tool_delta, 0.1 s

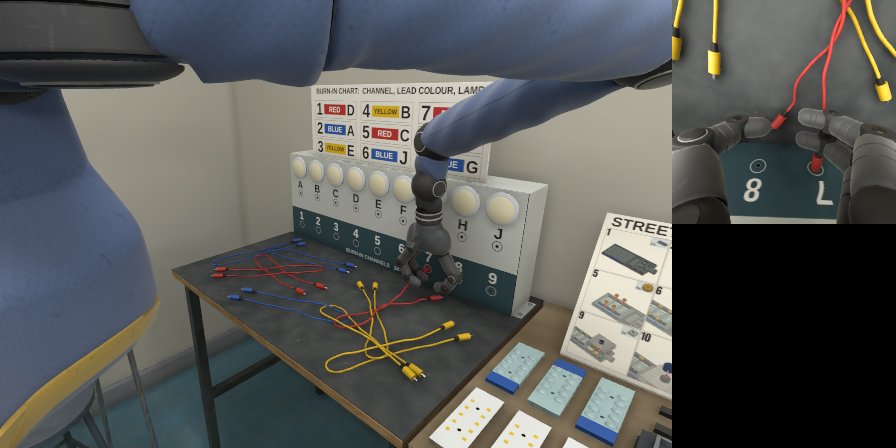R 224 467 867, 8 99 7, -69 0 72, 31, tips 0 -28 158, 15 26 160, -15 26 160. Base. Camera 511, 0 33 94, 100 1 0

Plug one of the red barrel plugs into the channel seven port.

R494500506500499500501t500500500i500500500m500500500 B500500500
